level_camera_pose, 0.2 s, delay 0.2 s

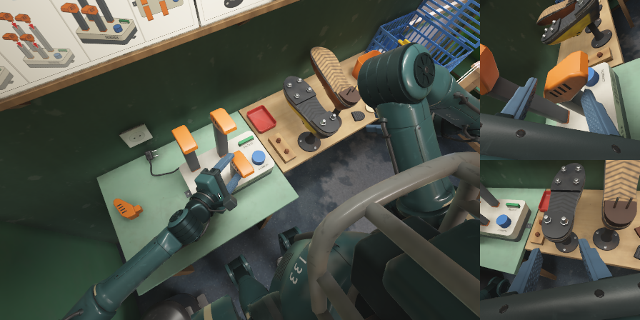R 394 539 379, -61 65 46, 61 1 80, 52. L -9 588 254, 50 30 81, 29 83 -48, 63. Base. Camera 797, 1 90 43, 100 -2 0
R599635345439565546561501580052 L498647314550530581529583452063 B500500500

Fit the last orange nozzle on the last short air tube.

L483647304546542578547563438071
